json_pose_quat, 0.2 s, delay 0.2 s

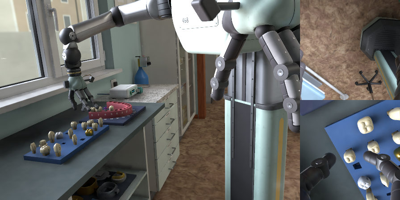R 434 -489 110, 0 0 -100, -43 90 0, 38, tips 0 -29 145, 23 99 132, 0 27 147, -23 102 129. L 353 433 313, 0 0 -100, 0 -100 0, 126, tips 0 76 145, 23 -74 147, 0 -74 147, -23 -74 147. Base. Camera 613 668 403, -41 -88 -24, -90 43 -7
{"right": {"position": [0.434, -0.489, 0.110], "rotation": [0.001, -0.222, 0.975, -0.001], "gripper": 0.038, "thumb": [0.000, -0.029, 0.145], "index": [0.023, 0.099, 0.132], "middle": [0.000, 0.027, 0.147], "ring": [-0.023, 0.102, 0.129]}, "left": {"position": [0.353, 0.433, 0.313], "rotation": [0.000, 1.000, 0.000, -0.001], "gripper": 0.126, "thumb": [0.000, 0.076, 0.145], "index": [0.023, -0.074, 0.147], "middle": [0.000, -0.074, 0.147], "ring": [-0.023, -0.074, 0.147]}, "base": [0.000, 0.000, 0.000]}

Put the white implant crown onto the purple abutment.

{"right": {"position": [0.483, -0.451, 0.109], "rotation": [0.001, -0.455, 0.890, -0.003], "thumb": [0.000, -0.030, 0.145], "index": [0.023, 0.103, 0.129], "ring": [-0.023, 0.102, 0.130]}, "left": {"position": [0.353, 0.433, 0.312]}}
